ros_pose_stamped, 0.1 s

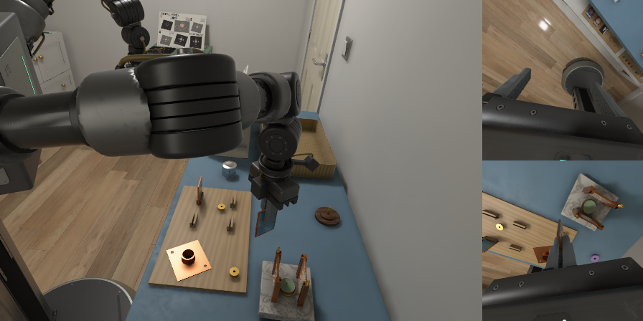R 581 -335 198, 0 1 -100, 15 -99 -1, 3. L 413 365 232, 0 0 -100, 0 -100 0, 110. Base. Camera 307 -737 667, 36 74 -56, 92 -40 7
right_pose: {position: {x: 0.5810, y: -0.3351, z: 0.1978}, orientation: {x: -0.997, y: -0.078, z: -0.002, w: 0.004}}
right_gripper: {position: 0.0031}
left_pose: {position: {x: 0.4126, y: 0.3647, z: 0.2318}, orientation: {x: 1.000, y: 0.000, z: 0.000, w: 0.001}}
left_gripper: {position: 0.1100}
base: {forward: 0.0000, left: 0.0000, turn_left: 0.000}

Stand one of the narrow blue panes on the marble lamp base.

right_pose: {position: {x: 0.5864, y: -0.3868, z: 0.2086}, orientation: {x: -0.997, y: 0.075, z: 0.002, w: -0.001}}
right_gripper: {position: 0.0001}
left_pose: {position: {x: 0.4128, y: 0.3644, z: 0.2321}, orientation: {x: 1.000, y: 0.000, z: 0.000, w: 0.000}}
base: {forward: 0.0001, left: 0.0000, turn_left: 0.000}
